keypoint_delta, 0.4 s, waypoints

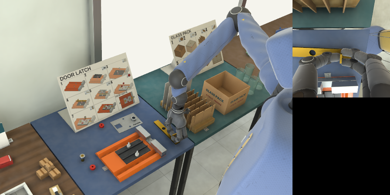R 233 1264 1219, 3 100 -2, 58 -3 -82, 0, tips 0 -12 158, 15 9 160, -15 9 159. Base. Camera 1283, 4 64 77, 100 -7 0

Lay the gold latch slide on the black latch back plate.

R494470495502500500502500500t500512492i500488493m500489493 B499500500
